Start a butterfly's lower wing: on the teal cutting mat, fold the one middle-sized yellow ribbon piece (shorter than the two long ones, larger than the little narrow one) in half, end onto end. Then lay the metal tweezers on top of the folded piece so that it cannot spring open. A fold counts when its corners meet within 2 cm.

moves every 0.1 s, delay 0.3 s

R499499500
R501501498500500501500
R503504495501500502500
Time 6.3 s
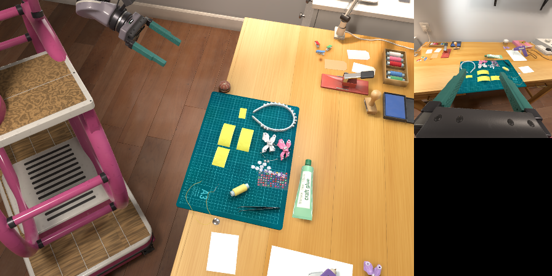C554 R476689466585537462458502409080e403571475

R507508489502499504500
R511513483502498506500
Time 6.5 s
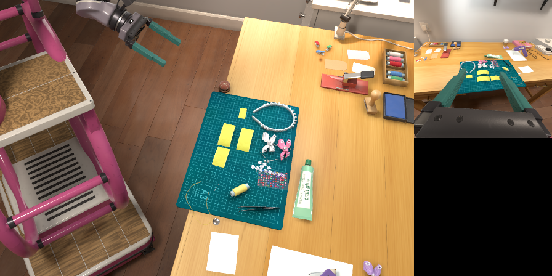C554 R477689466584538462458501409080e403571475

R515519477503498508500
R518524472504498510500
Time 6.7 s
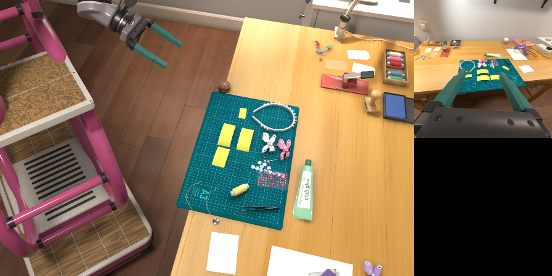C554 R479692463583542463459501409080e405571473

R520528469504498512500
R519530470504497512500
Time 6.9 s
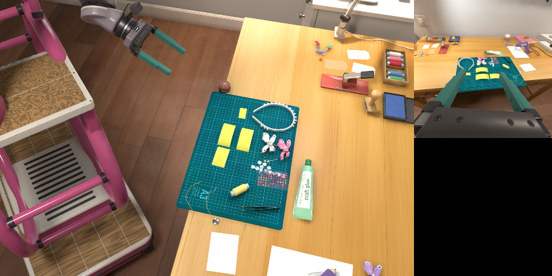C554 R482695459582546465460501408080e410571469

R519531472505497512500
R518531473505497512500
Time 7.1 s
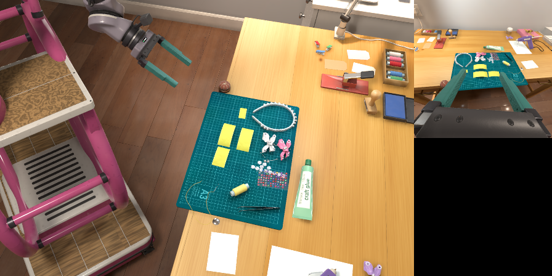C554 R486701452578554468462500408080e417572463

R517533473504497512500
R515535475504498512500
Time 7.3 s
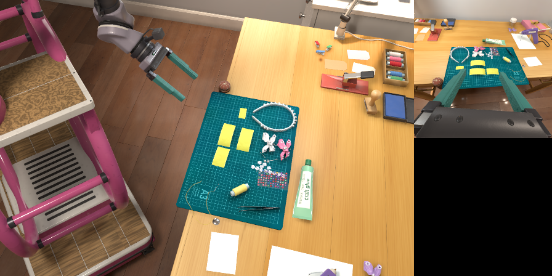C554 R491708446573562471464500407080e424574457

R514536476505498512500
R514537478505497512500
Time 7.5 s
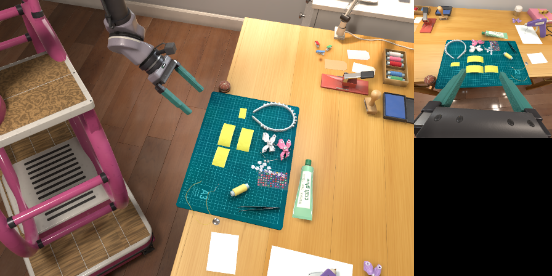C554 R495716440568569475466499406080e430577450

R512535480504497511500
R509531484503498510500
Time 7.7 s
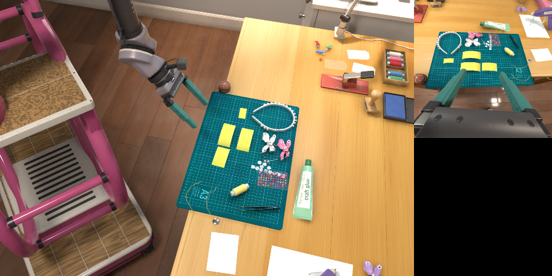C554 R499726433560578479467500406080e437581443

R506524488503498508500e514517485
R504517492503499505500
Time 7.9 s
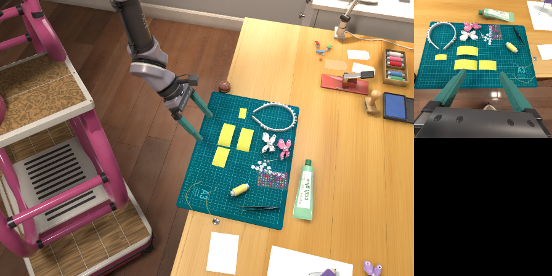C554 R501732430555582482469499405080e442586436

R502511495502499503500
R501507498501499502500
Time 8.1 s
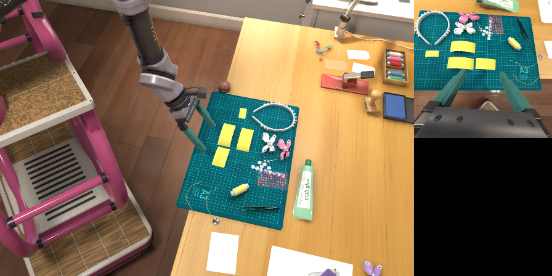C554 R503738427550585484470500405080e446590433

R500504499
R500501499500500501500
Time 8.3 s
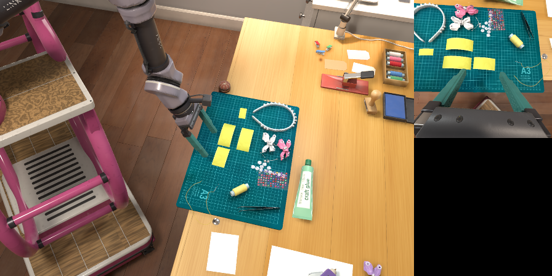C554 R503742425547587486471500404080e447592431

hold
hold
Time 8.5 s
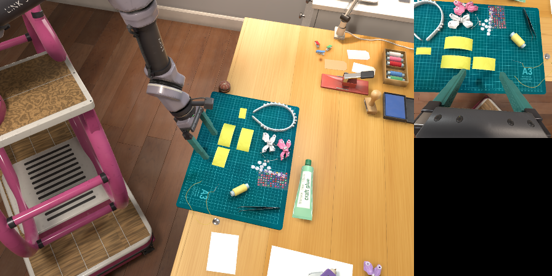C554 R504743425547587486471500404080e448593430

hold
hold
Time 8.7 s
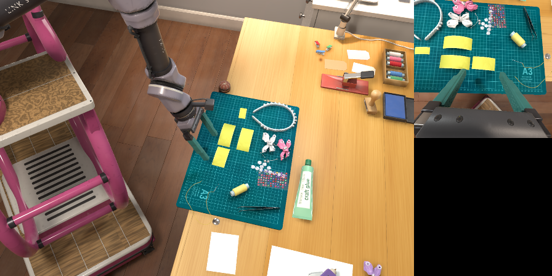C554 R504743425546588486471500404080e448593430

hold
R498498501
hold
R499498501
hold
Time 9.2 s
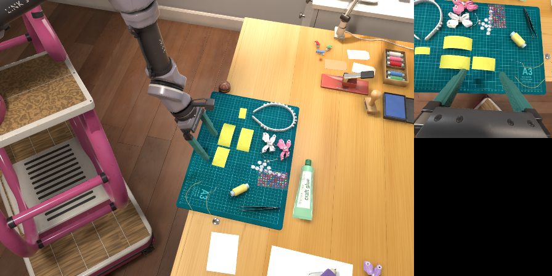C554 R504743425546588486471500404080e448593430

hold
R507502493499500500500
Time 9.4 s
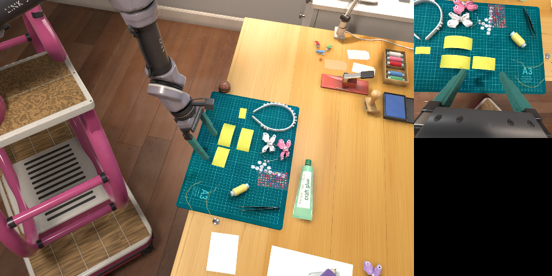C554 R503742425546588486471500404080e448593430

R515506486498501500500
R518511484497501500500
R517515485497501501500
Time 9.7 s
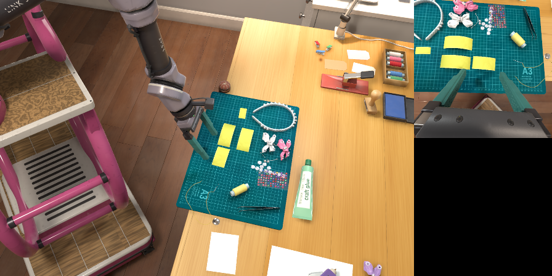C554 R504742425546588486471500404080e448594430

R511515490
R504512496
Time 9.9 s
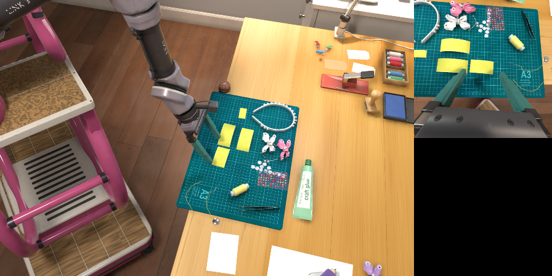C554 R508744421546587484470498405080e450597431

R500506497
R498501495
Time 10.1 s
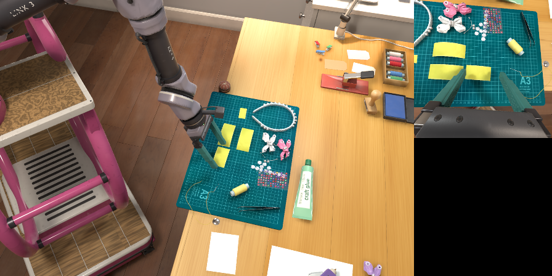C554 R512748418545588482470496405080e451601432

R497500493
R497499493
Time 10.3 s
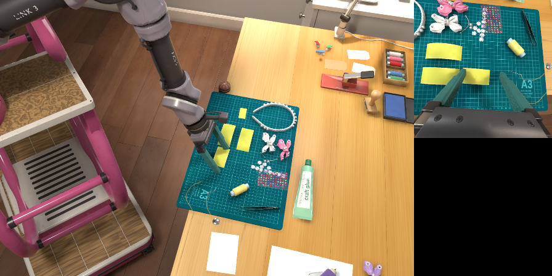C554 R512751418545588482470496405080e452603431

R498496495
R499493499
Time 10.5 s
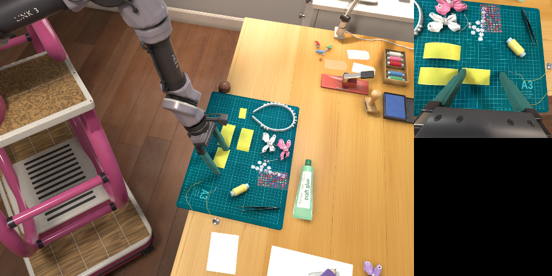C554 R512751416545587482470496405080e453603429

R500494505501500499500
R502497509502500499500
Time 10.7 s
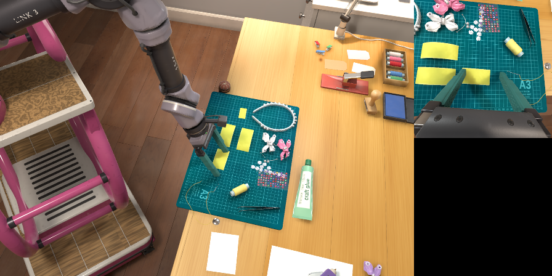C554 R511750415545587482470496405080e453602427

R502500508502500499500
R501502507502500499500
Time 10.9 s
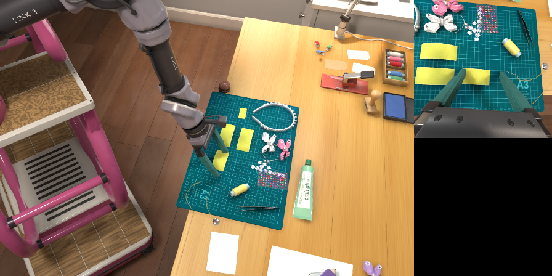C554 R512749415545587482470496405080e452601427

R500504503
R500504501501500500500
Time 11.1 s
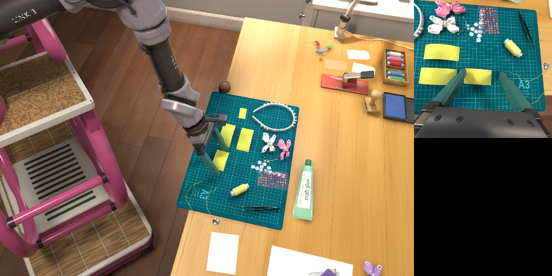C554 R512749417546587484470498405080e452601427

R499502501
R499500500
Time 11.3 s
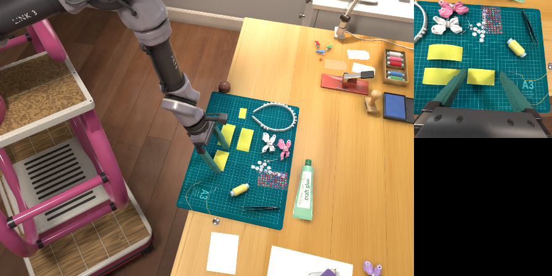C554 R512750418546587485470500405080e453602426

hold
R500499500500500500495
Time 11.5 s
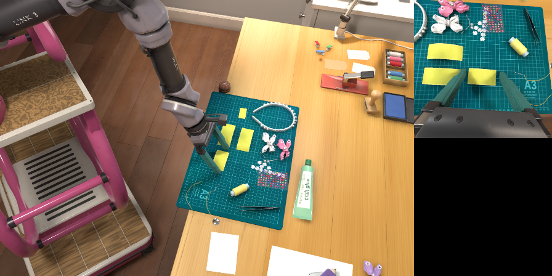C554 R513751418546588485469500405080e453603425

hold
R499499500
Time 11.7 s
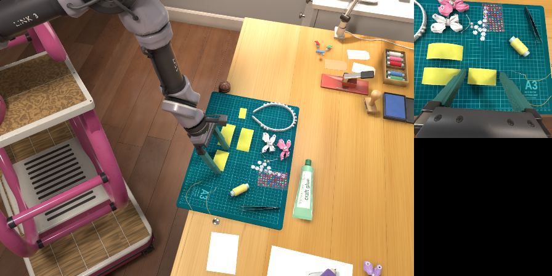C554 R512751418546588485470500405080e453603425

hold
hold
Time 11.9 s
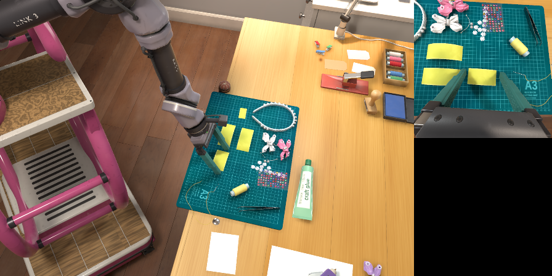C554 R513751418546588485470500405080e453603425

R499499501500500500495
hold
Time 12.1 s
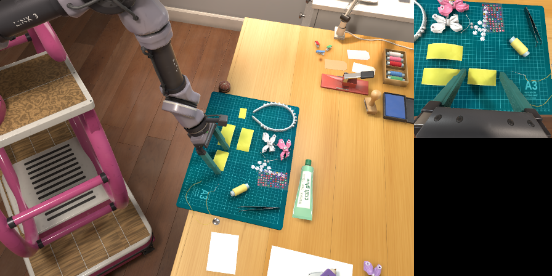C554 R513751418546588485470500405075e453603425

R499499500500500500495
R499499500
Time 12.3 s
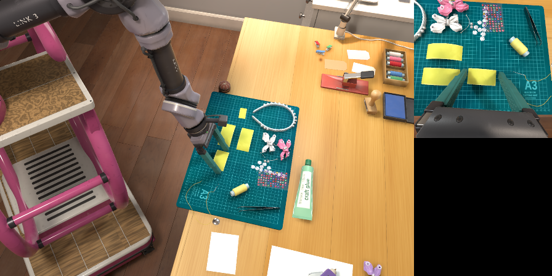C554 R512751418546588485470500405070e453603425

R499499500500500500495
hold
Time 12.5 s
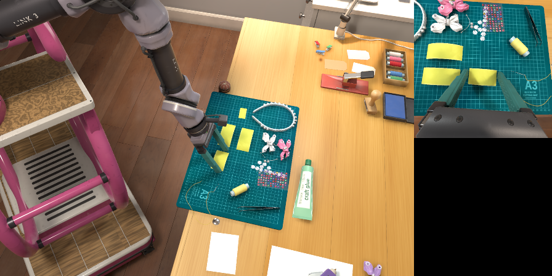C554 R512751418546588485470500405065e453603425

R499499500500500500495
hold
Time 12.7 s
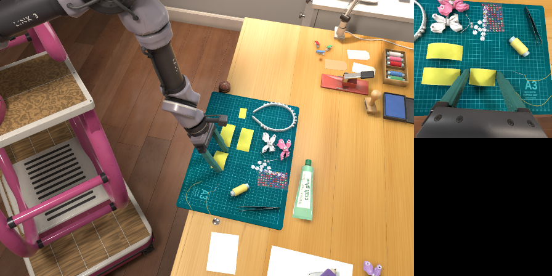C554 R512751418546588485470500405060e453603425

R500499500500500499497
hold
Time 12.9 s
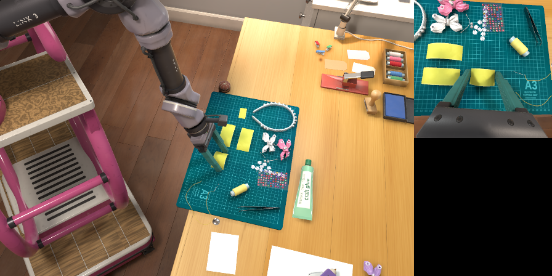C554 R512752418546588485470500405055e453603425

R499499500500500500500
hold
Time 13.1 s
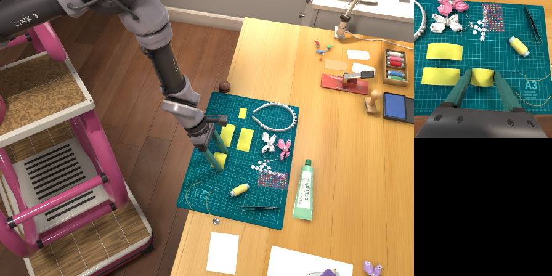C554 R512751418546587485470500405052e453603425

hold
R499499501500500500490
R499498501500500500490
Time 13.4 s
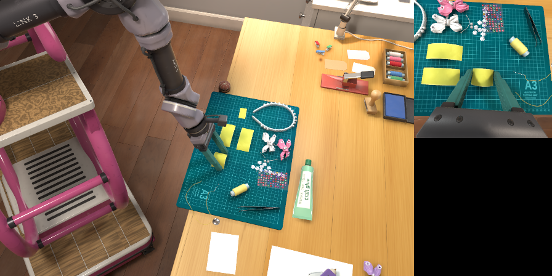C554 R512751418546587485470500405052e453603425

R500498501500500500490
R500498500500500500490
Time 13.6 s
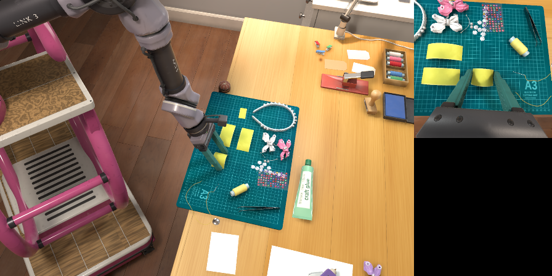C554 R512751418546587485470500405042e453603425

R499499500500500500490
hold
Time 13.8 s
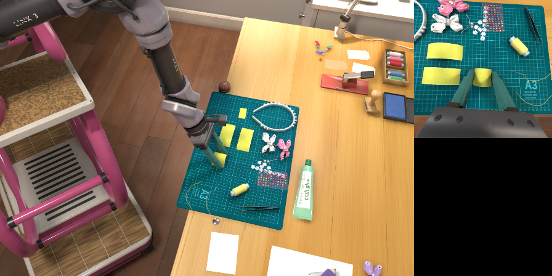C554 R512751418546588485470500405042e453603425

R499499500500500500490
R499499500500500500490
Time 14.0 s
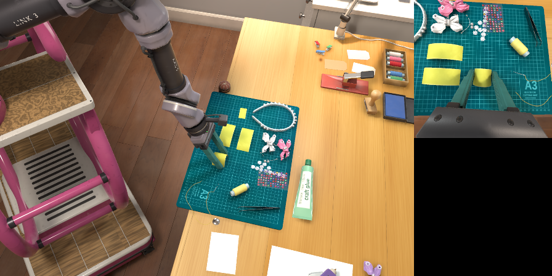C554 R512751418546588485470500405032e453603425

R500498500500500499490
R500498500500500499490
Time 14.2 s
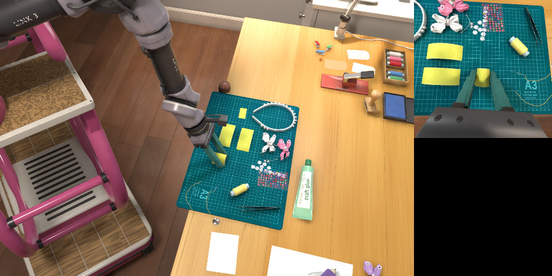C554 R512751418546588485470500405032e453603425

R499499500
R499499500500500500490
R499499500500500500490
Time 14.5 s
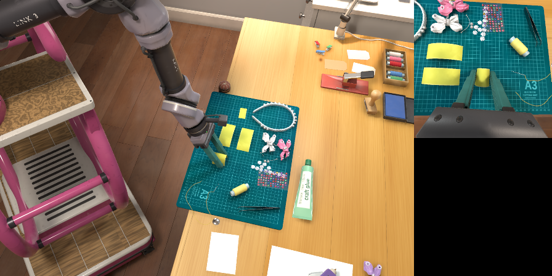C554 R513751418547587485470500405025e453603425

R499499501500500500490
R499499501
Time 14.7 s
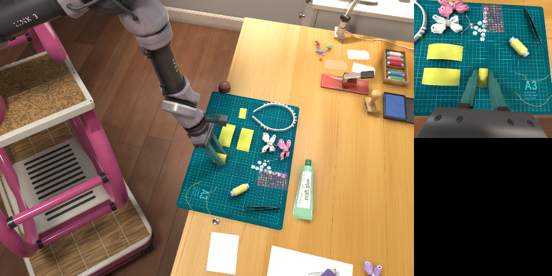C554 R512751418546587485470500405022e453603425

R499498500500500500492e499500505
R499498500500500500494e499500505
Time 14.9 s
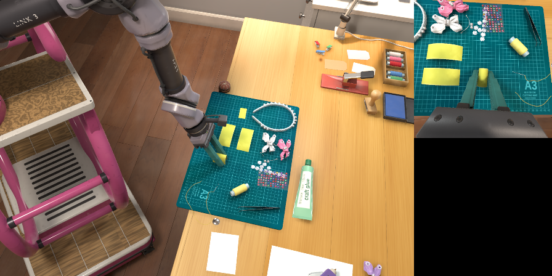C554 R512751418546587485470500405017e453603425

R499499501500500500494e500500502
R500499500500500500494
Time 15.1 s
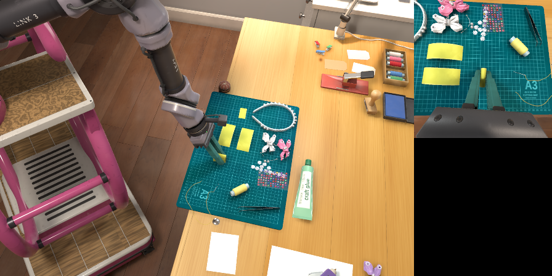C554 R512751418546587485470500405012e453603425

hold
R499499500500500500495
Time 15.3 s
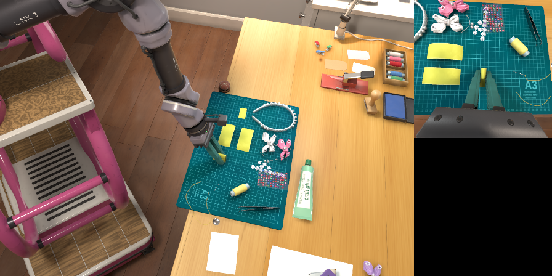C554 R512751418546587486470500405002e453603426

hold
hold
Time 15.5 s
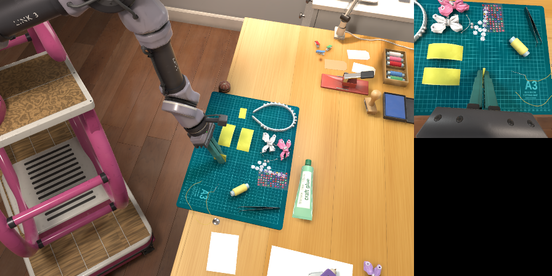C554 R513751418546588486470500405002e453603426

hold
hold
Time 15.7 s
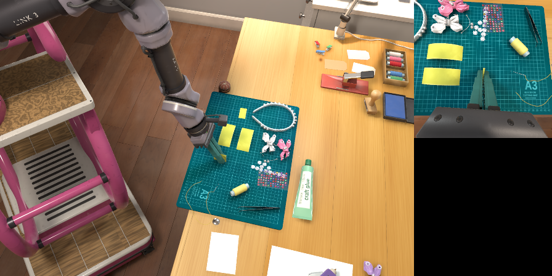C554 R512751418546588486470500405002e453603426

hold
R499496500505500498500e503497467
R499494499511500496500e504497432
R499494498515500495500e501503412
R499496501516499495500e496514402
